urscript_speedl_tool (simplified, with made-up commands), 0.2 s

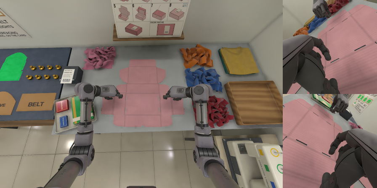R 191 727 247, -20 98 4, -96 -21 18, 26, tips 16 18 109, 23 74 110, 5 43 74, -11 40 66, -27 37 59. L -171 726 253, 20 98 4, -96 20 -17, 25, tips 16 -19 108, 23 -74 109, 5 -44 74, -11 -40 66, -27 -37 60. Base. Head 0 69. Camera 1570, 0 93 36, 100 0 0

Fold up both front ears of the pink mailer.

right: speedl(in_tool([0.217, -0.048, -0.036, 0.08, 0.06, -0.25]), a=5)
right: rq_move(187)
right: set_thumb([0.000, 0.000, 0.000])
right: set_index([0.000, 0.000, 0.000])
right: set_middle([0.000, 0.000, 0.000])
right: set_ring([0.000, 0.000, 0.000])
right: set_little([0.000, 0.000, 0.000])
left: speedl(in_tool([0.199, 0.045, -0.035, -0.09, 0.05, 0.28]), a=5)
left: rq_move(187)
left: set_thumb([0.000, 0.000, 0.000])
left: set_index([0.000, 0.000, 0.000])
left: set_middle([0.000, 0.000, 0.000])
left: set_ring([0.000, 0.000, 0.000])
left: set_little([0.000, 0.000, 0.000])
set_base([0.000, 0.000, 0.00])
set_head([0.00, 0.00])
